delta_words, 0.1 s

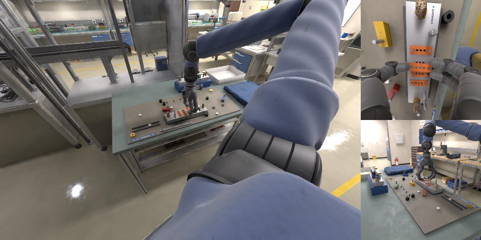R 57 525 643, 0 100 0, 37 0 -93, 45, tips 0 -37 160, 15 29 159, -15 32 160. Base. Head -48 44. Camera 586, 0 70 72, 100 0 0

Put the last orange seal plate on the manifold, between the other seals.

R right 1 down 1 ccw 1 close 15t500503499i500500500m500494498 B500500500 E500500
